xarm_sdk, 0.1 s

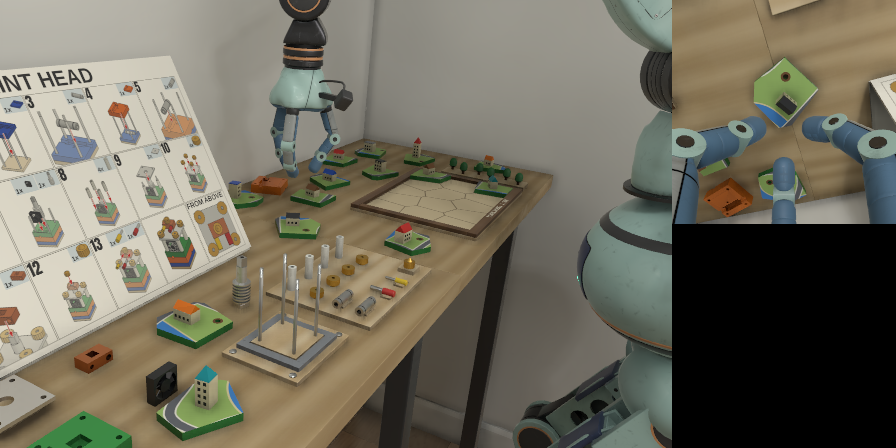R 479 231 111, -1 0 -100, 71 70 0, 32, tips 0 -24 146, 21 12 147, -21 12 147. Base. Camera -28 1026 380, 45 -82 -36, -86 -50 7
arm.set_servo_cartesian([478.6, 231.1, 111.0, -179.8, -0.2, 134.6])
arm.set_gripper_position(192)
arm.move_thumb(0.0, -23.9, 146.5)
arm.move_index(20.7, 12.3, 146.8)
arm.move_middle(-21.0, 12.0, 146.7)
base.move(0.0, 0.0, 0.0)

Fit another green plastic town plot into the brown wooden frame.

arm.set_servo_cartesian([479.5, 230.9, 99.0, -179.8, -0.2, 141.6])
arm.move_thumb(0.0, -23.8, 146.4)
arm.move_index(20.7, 12.2, 146.8)
arm.move_middle(-21.8, 12.8, 146.8)
base.move(-0.1, 0.0, 0.0)
